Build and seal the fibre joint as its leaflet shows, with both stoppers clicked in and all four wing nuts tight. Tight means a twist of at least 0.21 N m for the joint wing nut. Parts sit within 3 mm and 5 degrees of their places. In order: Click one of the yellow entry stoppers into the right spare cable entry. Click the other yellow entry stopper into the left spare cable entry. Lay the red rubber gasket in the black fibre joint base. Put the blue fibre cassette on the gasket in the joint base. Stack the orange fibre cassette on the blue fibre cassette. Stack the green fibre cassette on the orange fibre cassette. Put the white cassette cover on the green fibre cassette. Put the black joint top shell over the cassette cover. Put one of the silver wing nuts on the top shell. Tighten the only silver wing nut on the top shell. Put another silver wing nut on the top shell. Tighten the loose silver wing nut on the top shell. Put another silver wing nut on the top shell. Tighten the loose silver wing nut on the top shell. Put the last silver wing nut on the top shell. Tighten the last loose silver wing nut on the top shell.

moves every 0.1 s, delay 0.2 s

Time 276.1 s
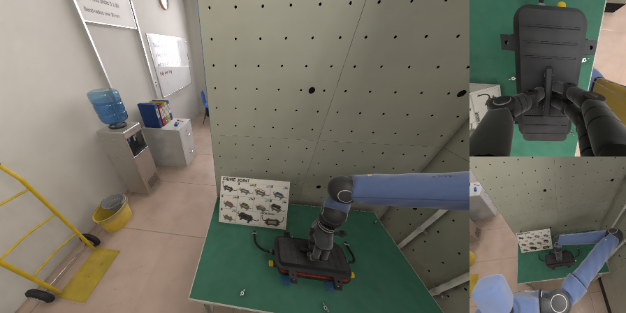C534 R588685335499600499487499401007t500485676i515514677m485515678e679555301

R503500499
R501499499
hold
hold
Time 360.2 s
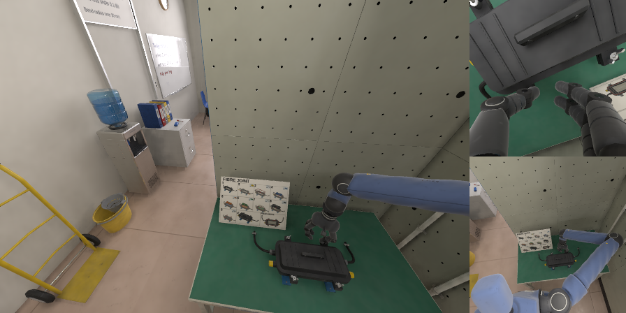C534 R606698360500600500419500558026t500475676i515523678m485523678e680566299

R520499497t500499501
R517499488t500497502
R510499482t500495502
R501499479t500494502e507500486
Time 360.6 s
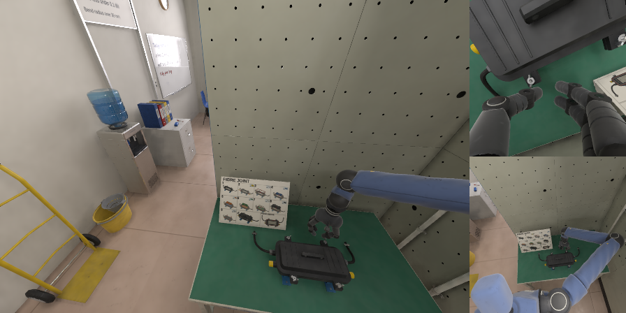C534 R614698361500600500419500558021t500479675i515523678m485523678e683566293

R492499480t500494502e503501493
R484499485e499502501
R480500493e495502509
R478500501
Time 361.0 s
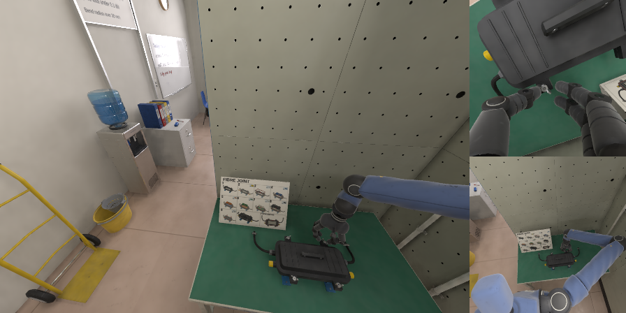C534 R612699354500600501419500558029t500472677i515523678m485523678e685566290

R481499509
R487499516t500504499
R496498519t500505499
R505498519t500506498
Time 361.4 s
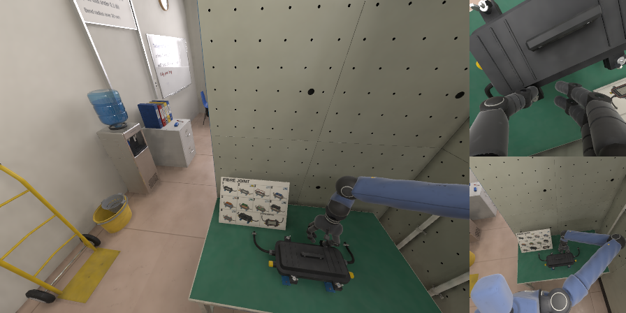C534 R606699356500600500419500558031t500470678i515523678m485523678e681567297

R515499516t500505498
R520499507t500503499
R519499496
R516499487t500497501
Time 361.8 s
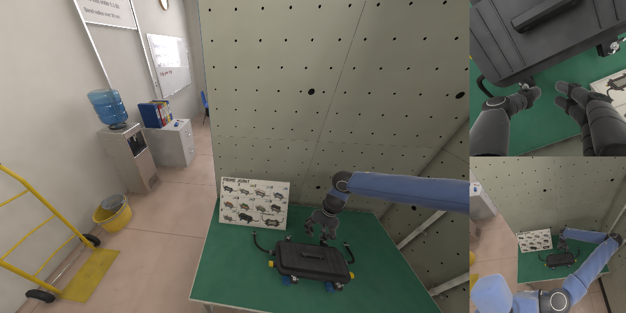C534 R611699363500600500419500559022t500479675i515523678m485523678e681567297

R509499481t500495502e509499483
R501499478t500494502e507497487
R492499480t500493502e503501493
R484500485t500494502e500503500
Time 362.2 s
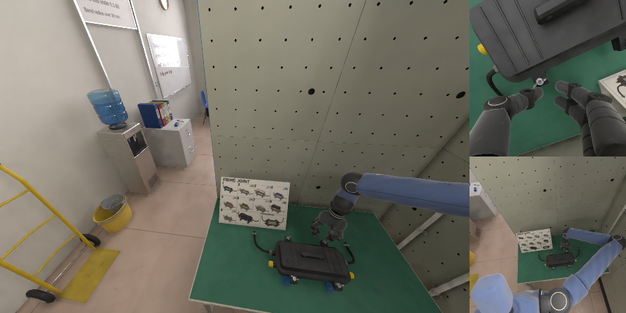C534 R615699357500600501419499558023t500478676i515523678m485523678e684566291

R480500493
R478499502
R481498510
R487499517t500504499
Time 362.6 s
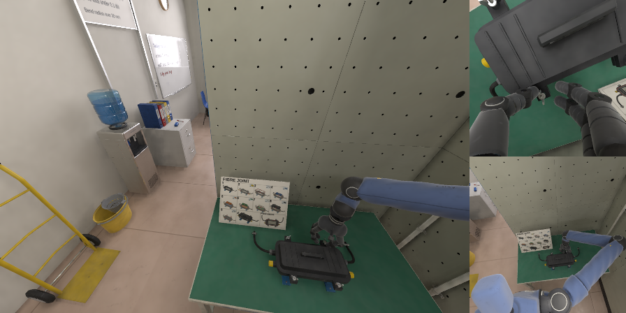C534 R608699354500600501419500558031t500470678i515523678m485523678e683566294

R496498519
R506498519t500505498
R515499515t500505498
R520499506t500503499
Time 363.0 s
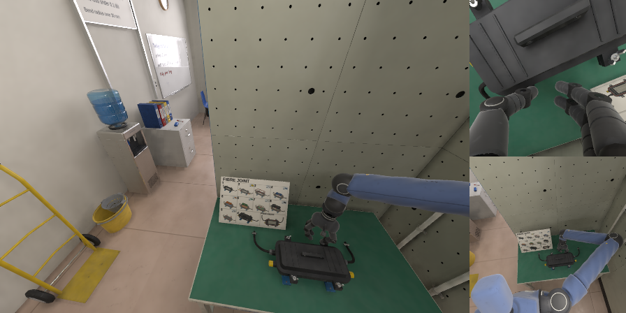C534 R606699360500600500419500559028t500473677i515523678m485523678e680567299

R520499496
R516499487t500498501e510497482
R509499481t500496501
R500499479t500495502
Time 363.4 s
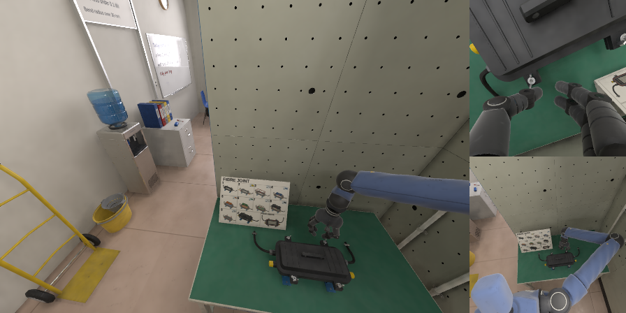C534 R614699361500600500419500558021t500480675i515523678m485523678e683566293

R491500480t500494502
R484500485
R479499493t500497501
R478499502
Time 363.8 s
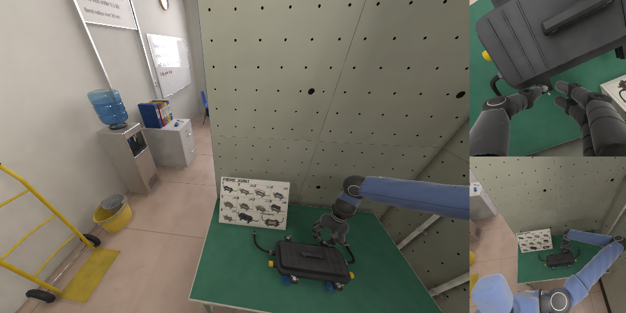C534 R613699354500600501419499558027t500474677i515523678m485523678e685567290

R482499510
R488499517t500503499e490498518
R496498519t500505498e493497513
R506498519t500505498
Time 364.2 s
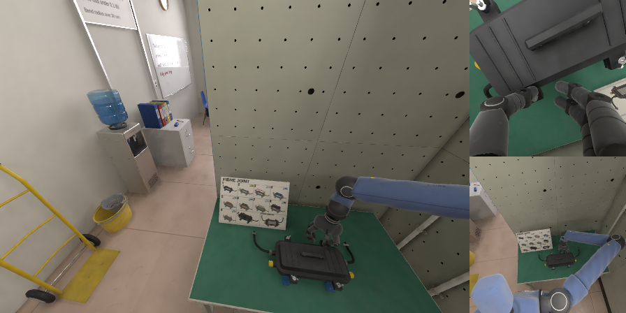C534 R606700356500600500419500558031t500470678i515523678m485523678e681567297

R516499515t500505499
R520499507
R519499496
R516498486
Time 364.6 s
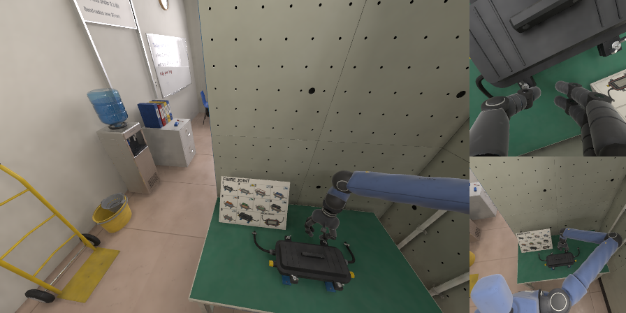C534 R610699362500600500419500559023t500478676i515523678m485523678e681566297

R508499481t500496501
R499499479t500495501
R490499482t500494502
R484500486t500494502
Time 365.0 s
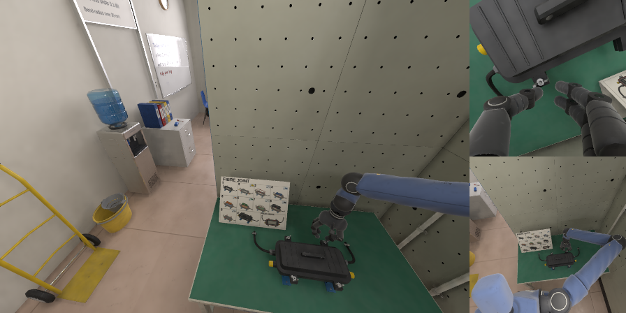C534 R615699358500600501419499558022t500479675i515523678m485523678e685566291

R485500492e497501505
R490499496e498498504
Rt500502499e499500501
Rt500504499
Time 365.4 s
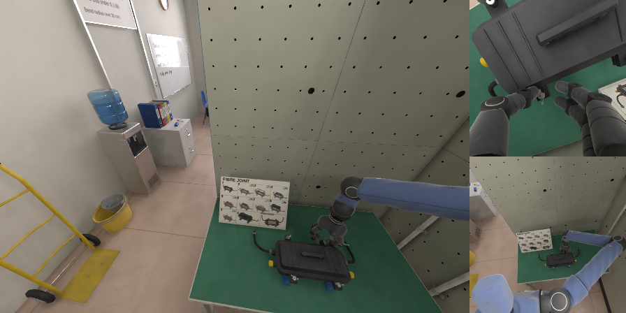C534 R610700353500600501419500558030t500471678i515523678m485523678e684567292

Rt500505499
Rt500506499
hold
R493499503t500506498
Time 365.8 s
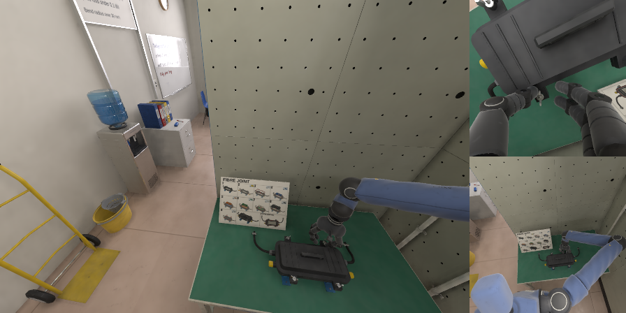C534 R610700353500600500419500558029t500471678i515523678m485523678e684567292

R485499508t500507498
R483498510
Rt500509497
R493498503501500500500t500514496
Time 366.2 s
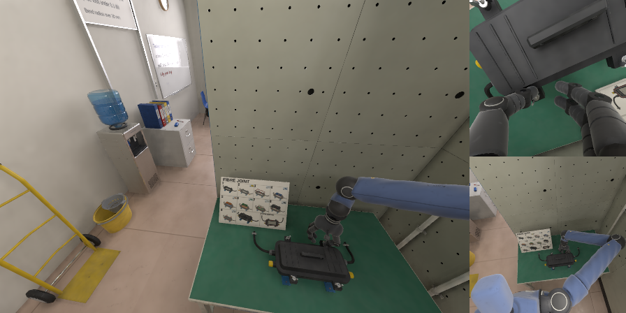C534 R607700355500600500419500558034t500467678i515523678m485523678e681568296

R495499502t500517496
Rt500519495
R495498503t500520495
Rt500522494
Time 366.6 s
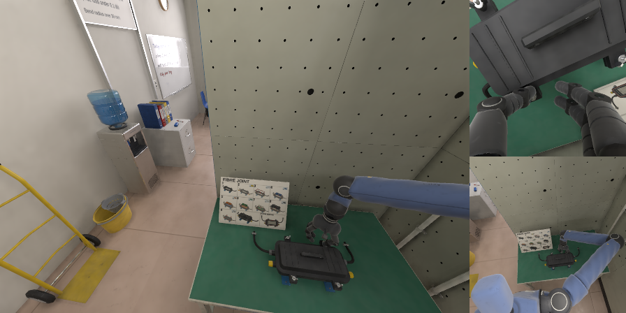C534 R606700356501600500419500559034t500466678i515523678m485523678e681568297

R494498504t500523493
R494498508t500524493
R493498512t500525492
Rt500526492
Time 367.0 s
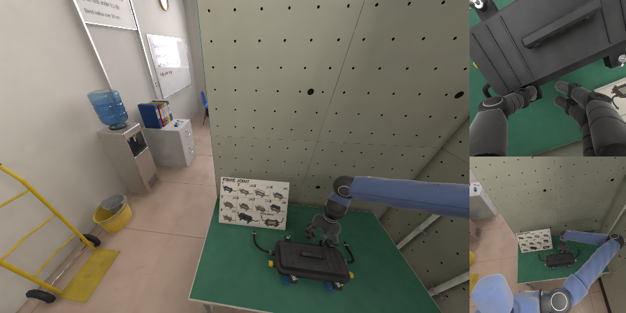C534 R606701356501600500419501559033t500468678i515523678m485523678e681568298

Rt500528491
Rt500529491
Rt500530490
Rt500531489
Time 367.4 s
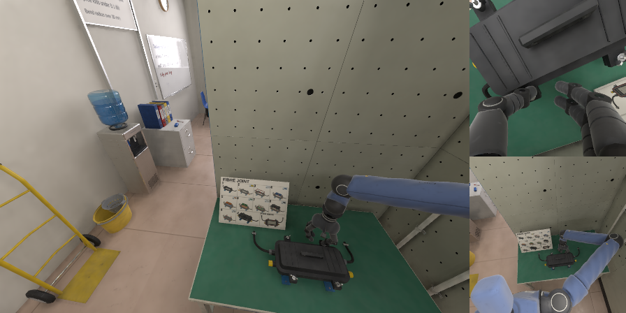C534 R606701357501600499420501560033t500468678i515523678m485523678e680568299

Rt500532489
Rt500530489i500504500m500504500
R495497506t500521491i500512500m500512500
R496497501t500519491
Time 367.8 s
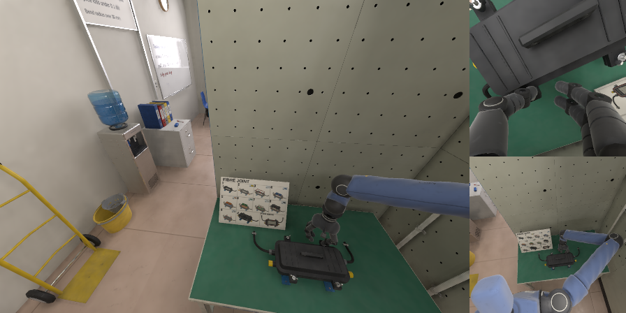C534 R606701357501600499420501560034t500469678i515525678m485526678e680568299

R500496497t500518491
R504494494t500515492
R505489495t500511494
R505483497t500505497e506489490
